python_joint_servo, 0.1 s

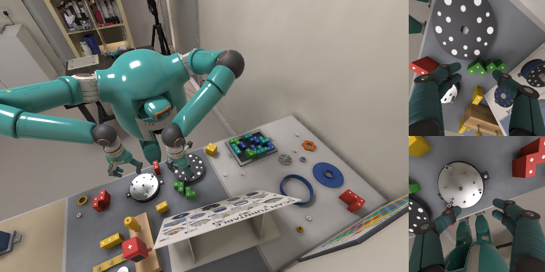R joints 118 72 -107 131 -80 66 7, 342 -187 116, 1 -1 -100, -35 -94 1, 56, tips 0 -37 145, 12 36 146, -12 36 146. L joints 122 36 -108 97 -65 62 102, 433 10 111, 0 0 -100, 88 47 0, 57, tips 0 38 146, 12 -36 147, -12 -36 147. Torso joints 475. Base. Camera 818 -41 787, -60 25 -76, 40 91 -2
right.servo_j([2.059, 1.252, -1.867, 2.293, -1.395, 1.145, 0.123])
right.gripper.move(0.056)
right.move_thumb(0.000, -0.037, 0.145)
right.move_index(0.012, 0.036, 0.146)
right.move_middle(-0.012, 0.036, 0.146)
left.servo_j([2.137, 0.630, -1.882, 1.688, -1.128, 1.076, 1.774])
left.gripper.move(0.057)
left.move_thumb(0.000, 0.038, 0.146)
left.move_index(0.012, -0.036, 0.147)
left.move_middle(-0.012, -0.036, 0.147)
torso.move(0.475)
base.move(0.000, 0.000, 0.000)

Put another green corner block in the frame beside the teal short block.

right.servo_j([2.059, 1.253, -1.867, 2.294, -1.395, 1.145, 0.122])
right.gripper.move(0.057)
right.move_thumb(0.000, -0.038, 0.145)
right.move_index(0.012, 0.036, 0.147)
left.servo_j([2.164, 0.576, -1.935, 1.651, -1.082, 1.031, 2.174])
left.move_index(0.012, -0.037, 0.147)
left.move_middle(-0.012, -0.037, 0.147)
